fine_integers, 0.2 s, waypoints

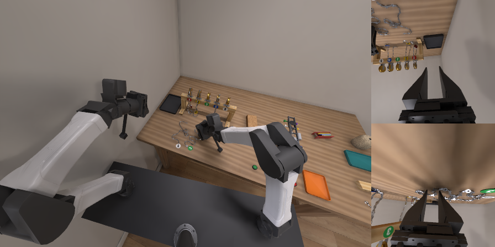R 450 9 813, 46 54 -70, -76 65 0, 27. L 377 300 1046, 80 -9 -59, 12 99 2, 28. Camera 26 16 1497, 58 13 -81, 22 -98 0
44969,880,81307,-9989,21713,4172,2702,37688,29990,104638,1455,22034,-487,2847

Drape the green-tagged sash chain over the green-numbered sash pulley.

45023,922,81306,-9981,21686,4177,2701,37687,29988,104637,1445,22024,-466,2840
